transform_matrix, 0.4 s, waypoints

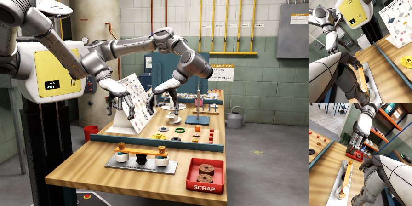R 523 57 999, 0 0 -100, 97 26 0, 85, tips 10 1 134, 26 101 136, 7 102 136, -11 43 71. L 627 200 999, 0 0 -100, 76 65 0, 85, tips 10 0 134, 25 -102 135, 7 -102 136, -11 -43 71. Base. Camera 1366 -557 1324, -70 67 -26, 69 72 -1
right matrix: -0.259 0.966 0.003 0.523 0.966 0.259 -0.001 0.057 -0.002 0.002 -1.000 0.999; gripper: 0.085; thumb: 0.010 0.001 0.134; index: 0.026 0.101 0.136; middle: 0.007 0.102 0.136; ring: -0.011 0.043 0.071
left matrix: -0.652 0.758 0.003 0.627 0.758 0.652 0.002 0.200 0.000 0.004 -1.000 0.999; gripper: 0.085; thumb: 0.010 0.000 0.134; index: 0.025 -0.102 0.135; middle: 0.007 -0.102 0.136; ring: -0.011 -0.043 0.071
base: 0.000 0.000 0.000

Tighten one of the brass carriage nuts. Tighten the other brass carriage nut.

done
